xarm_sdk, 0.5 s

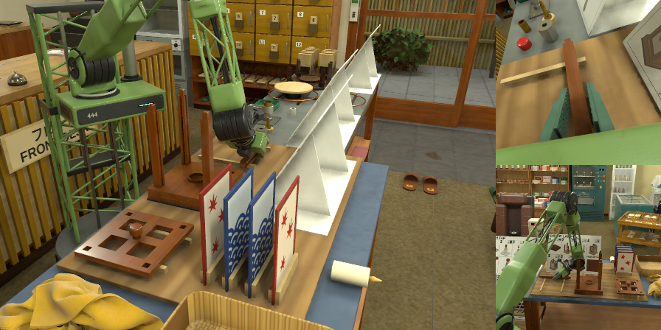R 710 254 25, -38 64 -67, 87 50 0, 29. Base. Camera 1645 -513 566, -71 56 -43, 61 79 1
arm.set_servo_cartesian([709.9, 254.2, 25.1, -179.7, -48.1, 119.9])
arm.set_gripper_position(237)
base.move(0.0, 0.0, 0.0)

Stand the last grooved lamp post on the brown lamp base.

arm.set_servo_cartesian([709.6, 253.9, 25.6, -179.7, -48.0, 119.8])
arm.set_gripper_position(74)
base.move(0.1, 0.1, 0.0)
